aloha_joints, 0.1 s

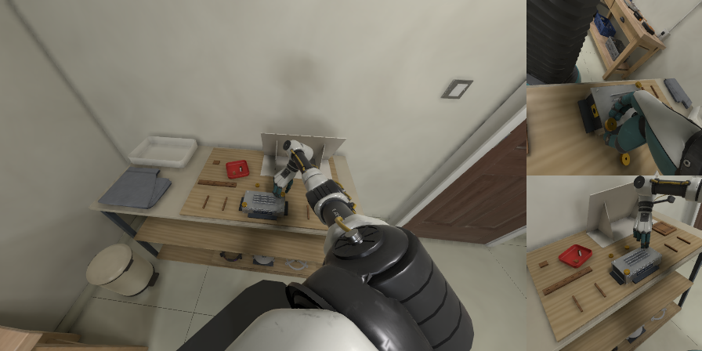R joints 33 39 48 66 -100 -107, 418 -473 80, 0 -1 -100, 8 100 -1, 31, tips 15 24 124, 23 69 125, 6 70 126, -10 40 66, -21 39 59. Torso joints 456. Base. Head -39 45. Camera 56 -56 760, 54 -44 -71, -63 -78 0
[0.575, 0.675, 0.845, 1.158, -1.750, -1.875, 0.32, 0.015, 0.024, 0.124, 0.023, 0.069, 0.125, 0.006, 0.070, 0.126, -0.010, 0.040, 0.066, -0.021, 0.039, 0.059, 0.456, 0.000, 0.000, 0.000, -0.681, 0.792]

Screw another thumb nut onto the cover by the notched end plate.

[0.578, 0.672, 0.841, 1.150, -1.750, -1.879, 0.32, 0.015, 0.024, 0.124, 0.023, 0.069, 0.125, 0.006, 0.070, 0.126, -0.010, 0.041, 0.066, -0.021, 0.039, 0.058, 0.456, 0.000, 0.000, 0.000, -0.680, 0.792]
